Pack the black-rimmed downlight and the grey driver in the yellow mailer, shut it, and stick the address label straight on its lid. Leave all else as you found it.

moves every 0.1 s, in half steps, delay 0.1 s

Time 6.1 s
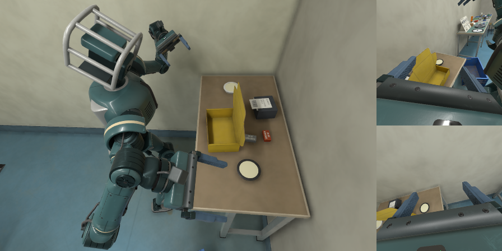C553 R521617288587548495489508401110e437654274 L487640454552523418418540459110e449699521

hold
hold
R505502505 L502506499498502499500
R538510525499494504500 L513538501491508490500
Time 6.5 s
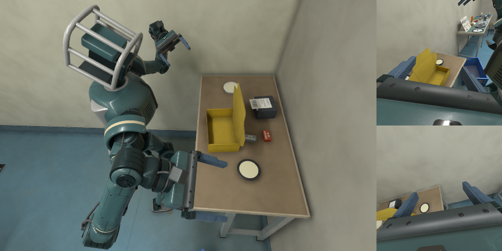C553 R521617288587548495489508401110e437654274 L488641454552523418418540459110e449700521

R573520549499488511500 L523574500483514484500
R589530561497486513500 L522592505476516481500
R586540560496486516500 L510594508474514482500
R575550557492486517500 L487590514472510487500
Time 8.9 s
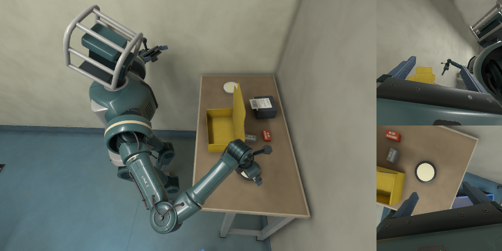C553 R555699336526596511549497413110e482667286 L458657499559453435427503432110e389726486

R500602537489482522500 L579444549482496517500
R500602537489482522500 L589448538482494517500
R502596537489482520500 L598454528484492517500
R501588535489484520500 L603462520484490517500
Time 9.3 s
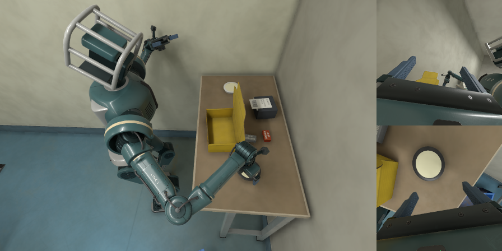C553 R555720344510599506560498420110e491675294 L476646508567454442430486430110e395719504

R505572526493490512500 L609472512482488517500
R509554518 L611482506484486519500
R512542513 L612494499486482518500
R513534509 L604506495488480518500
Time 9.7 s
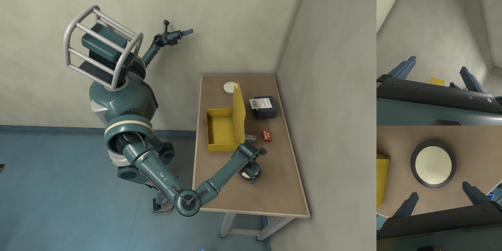C553 R556732348504600503564499423110e494679300 L497641509577457452438472427110e399713514

R508520506 L565510495492486510500
L524506498
hold
R500500500
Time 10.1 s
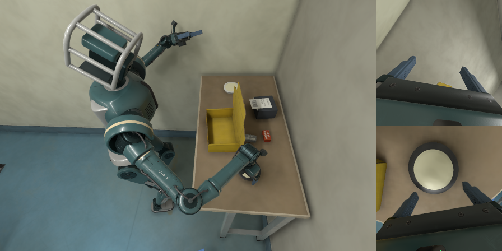C553 R557736349504600503564499423110e495681301 L508643509582460460446465423110e401707521

R500504500
R502520506
R505536511
R513532517
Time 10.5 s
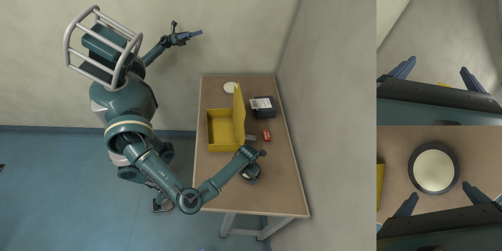C553 R557739350504600503564499423110e496682302 L508643508583460460446465423110e401707521

R520516520
R516504514
hold
hold
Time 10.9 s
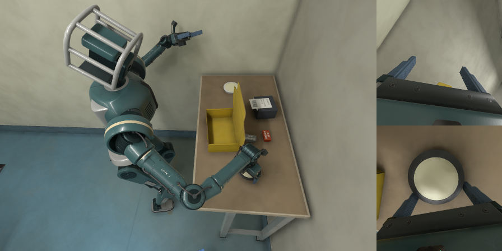C553 R561742353504600503564499423110e498684306 L508643509583460460446465423110e401707521

R499500498500500500492
hold
hold
hold
R500498500
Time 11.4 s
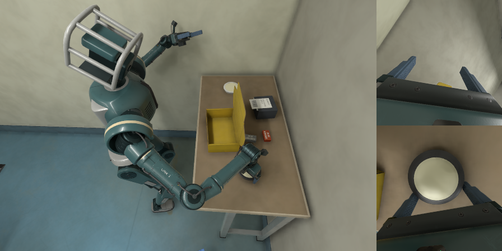C553 R561742352504600503564499423109e498684306 L508643508583460460446465423110e401707521

R500488500
R500480500
R501482502
hold
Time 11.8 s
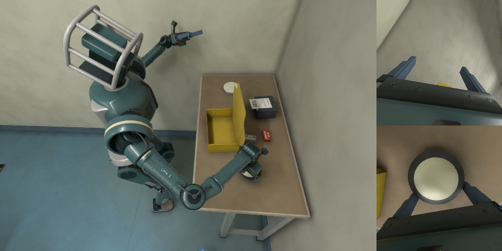C553 R561739352504600503564499423109e498683306 L508643508583460460446465423110e401707521

R500498500
hold
R498496501 L506504498499500502500
R494474500 L542520495498492509500
R485452498502500499500 L578542490496482516500
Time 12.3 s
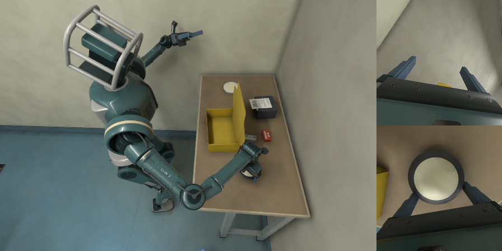C553 R560738353504600503564499423109e498683306 L509643508583461461447464423110e401707521

R459454492507504496500 L585566484498476517500
R431470491511508493500 L570584477503474518500
R413474500517510493500 L553594473510472520500
R410470518522512498500 L536602472514472521500e513392550
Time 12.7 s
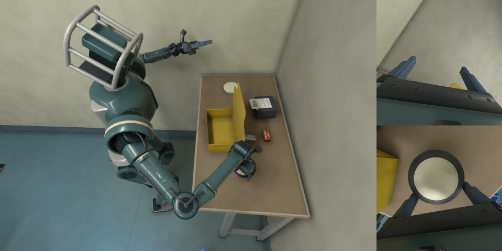C553 R550730351508599508561501421109e492680297 L525658504593472476466459416110e403695530

R416468543526516505500 L519608472516474521500e525428531
R428468565527518509500 L507608471518474522500
R444468583524520512500 L500602469521476523500
R454468591520520513500 L495594464521478525500
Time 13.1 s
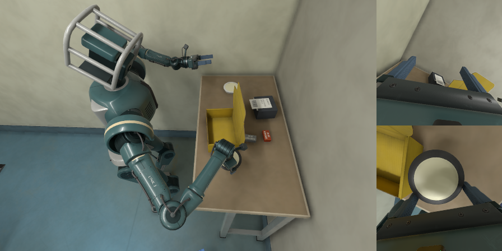C553 R532722364506596526549520415109e484677289 L529682496599490494491469405110e409680537

R464472599516518512500 L495580460519480526500
R472478598507518511500 L501564458520482528500
R483482600498516507500e568522575 L507550457518484530500
R493486597488512501500 L511540458515488533500
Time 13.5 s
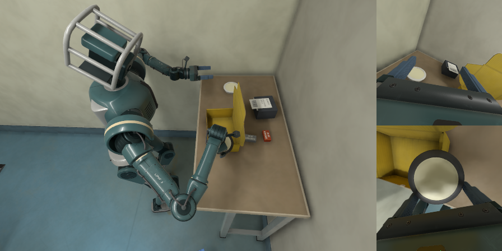C553 R526717385503595531535528411109e495682301 L529696488599510507509483402110e418691534

R504492592479512497500 L514532461514494536500
R510498582472512495500 L515526465512500538500
R517500570469510494500e561484614 L510520468510506537500
R520502553469508494500e549462592 L505518474509510535500
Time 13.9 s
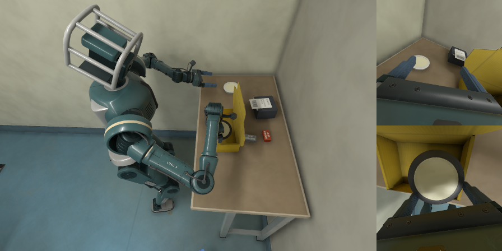C553 R527716401506599514529512405109e507683319 L531701480594531511514494401110e429695531

R514502529480506495500 L499518482509514535500
L495520489507516533500
L491526498502520531500
R499498498 L493528506497522526500
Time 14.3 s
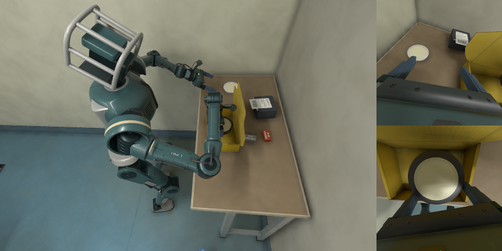C553 R529717406510600502526499403109e513678332 L531706477583555503502502400110e436690532

L496518509494516516500
hold
hold
L499500498
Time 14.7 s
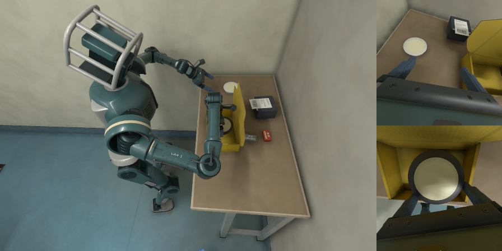C553 R529717406510600502526499403109e513678332 L530709478579561495494500400110e434687534

hold
hold
hold
L498500499
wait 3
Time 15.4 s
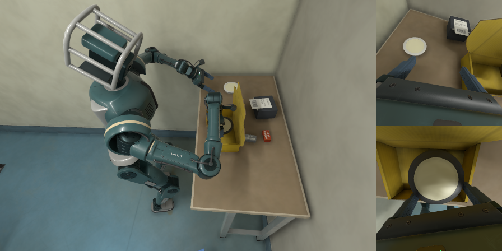C553 R529717406509600502526500403109e513678332 L530709478579561495495500400110e434687534

R500528500
R502556499
R502570499
R502566501
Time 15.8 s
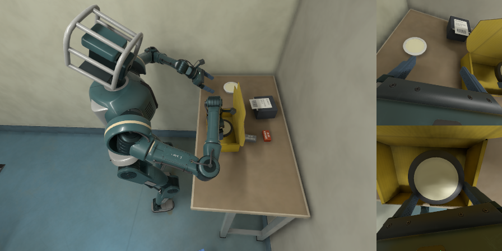C553 R530726406509600502526500403109e512683331 L530709478579561496495500400110e434687534

R501564502
R500560500
R502548499
R502536499500502500510
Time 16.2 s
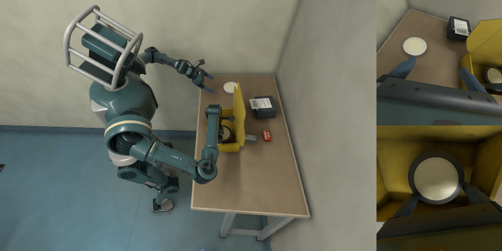C553 R530739406509600502526500403109e510688331 L530709478579561496495500400110e434687534

R500520500
R498506501500500500500
hold
R500500500
hold
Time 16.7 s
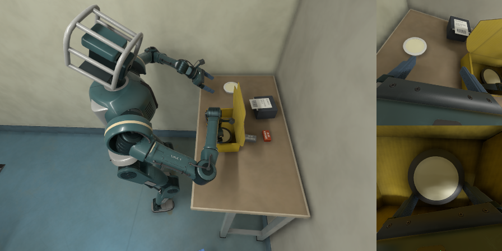C553 R530742406509600502526500403110e509689331 L530709478579561496495500400110e434687534

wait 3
R493498498
R489490497
R491456496
R498420499
R499406496
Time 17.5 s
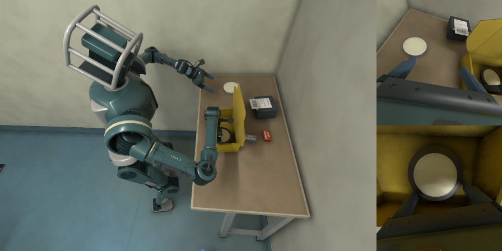C553 R528735405509600502526500403110e510686330 L530709478579561496495500400110e434687534

R501414487502498499492
R505440465507488494500
R510466444513478488500
R518486427517474485492
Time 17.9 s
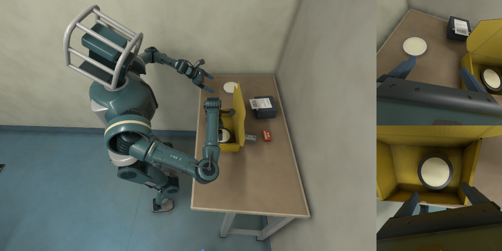C553 R529720402511599505529501404102e511680326 L530709478579561495495500400110e434687534

R526496419519472485500 L500500500
R535500414516472483497
R540500411516472483500
R544500410515470486500
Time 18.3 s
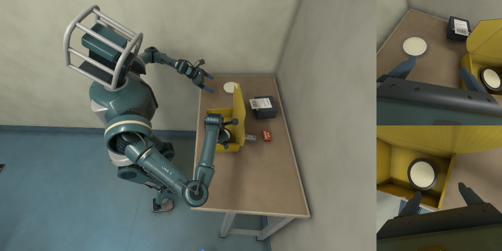C553 R535719383521595522550509414091e495677299 L530709478579561495495500400110e434687534

R549502410515472486500
R556502417515472486500
R564502423513472486500
R577502438511472487500
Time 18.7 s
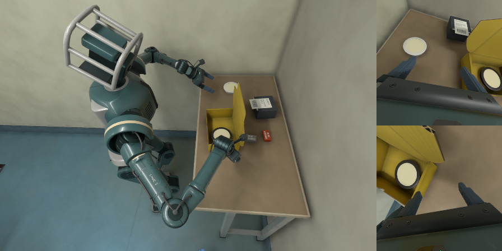C553 R546719365524589538568512428091e482672287 L530709478579561495495500400110e434687534

R586502456511474489500
R594504481513472488500
R597504505513472486500
R586508537511470487500e562526562
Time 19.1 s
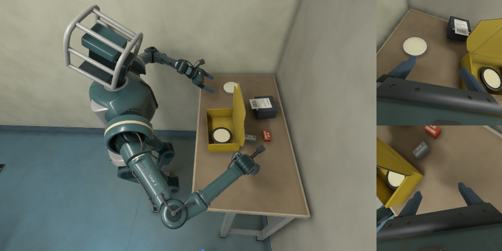C553 R565719357523583551582512444091e489676293 L530709478579561496495500400110e434687534

R571510564511468487500
R549514584511468487500
R529514594511468487500
R511512596513468486500
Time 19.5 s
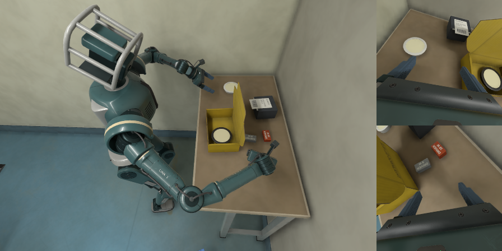C553 R578722371517576563593508465091e501682308 L530709478579561496495500400110e434687534

R499512598513468486500
R488516594511468489500
R480522588510468489500
R484544571507480494500
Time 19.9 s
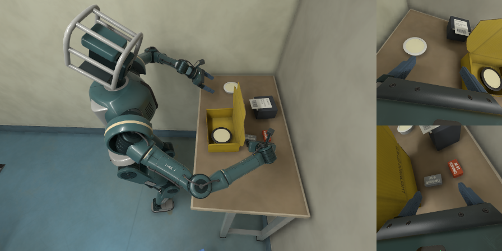C553 R578725391507569572599502489091e506687321 L530709478579561496495500400110e434687534

R493560550
R497544526500500500500
R500516508
hold
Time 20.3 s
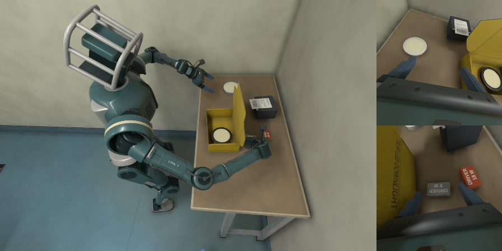C553 R576734400504567574600500495091e507690326 L530709478579561496495500400110e434687534

hold
R500510508
R502520514
R501524518
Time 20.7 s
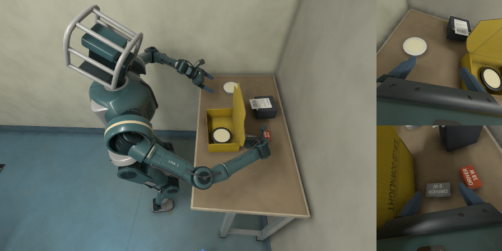C553 R576736402504567574600500495091e507691328 L530709478579561496495500400110e434687534

R500522515
R499522513
R500518508
R501510504
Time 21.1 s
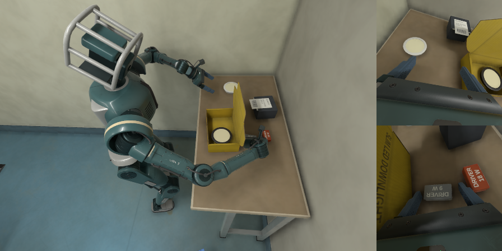C553 R576740404504567574600500495091e507693331 L530709478579561496495500400110e434687534

R501504502
hold
R500500500500500500469
hold
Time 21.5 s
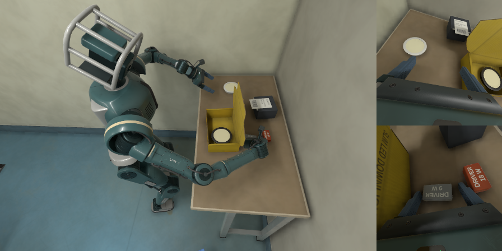C553 R576741405504567574600500495085e507693331 L530709478579561496495500400110e434687534

hold
hold
hold
hold
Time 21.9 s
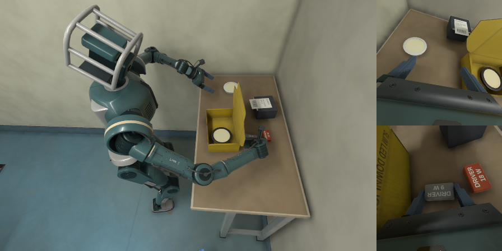C553 R576741405504567574600500495068e507693331 L530709478579561496495500400110e434687534

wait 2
R502466493
R504434482
R510432458501502496500
R513454432503506495500
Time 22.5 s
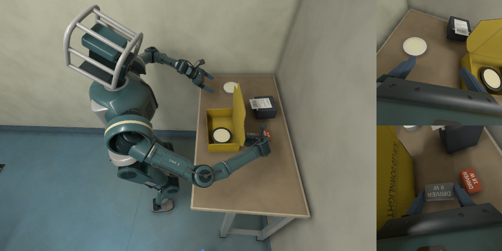C553 R577731400505567574600499494068e507689326 L530709478579561495495500400110e434687534

R507470411505506495500
R497480402503502495500
R482486401499500496500
R468488405497500497500
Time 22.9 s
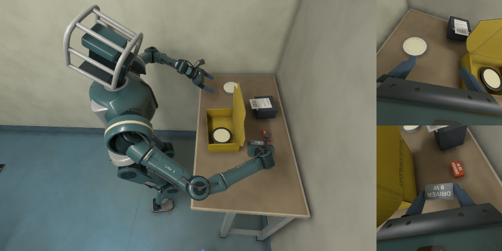C553 R577726380510566575599495491068e501687312 L530709478579561495495500400110e434687534

R455488410493498498500
R443488418491494498500
R429484434490492501500
R415480454490490501500
